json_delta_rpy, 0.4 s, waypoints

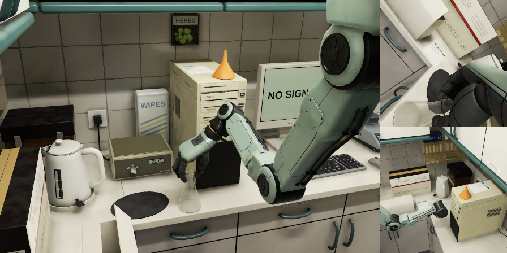R 564 -307 133, 20 -16 -97, 65 76 0, 28, tips 20 33 148, 30 81 150, 8 80 150, -14 49 72. Camera 60 656 758, 43 -82 -38, -88 -47 1

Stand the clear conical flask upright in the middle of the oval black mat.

{"arm": {"position": {"x": 7.4, "y": 5.2, "z": 21.4}, "grip": 0.12, "thumb": {"thumb_x": 0.6, "thumb_y": 12.0, "thumb_z": -2.4}, "index": {"index_x": -0.9, "index_y": -6.9, "index_z": -1.8}, "middle": {"middle_x": -0.1, "middle_y": -5.3, "middle_z": -1.6}, "ring": {"ring_x": 0.0, "ring_y": 1.2, "ring_z": -3.7}}}
